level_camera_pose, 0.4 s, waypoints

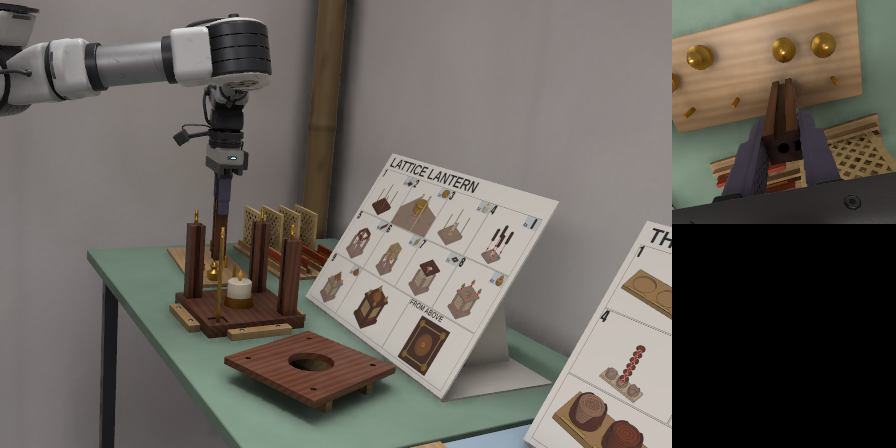R -201 304 1440, -1 100 0, -39 0 92, 24. Base. Camera 420, 2 22 98, 100 -9 0
R450576610499600500461500592024 B500500500

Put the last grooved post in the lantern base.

R450567609499600500463500593001
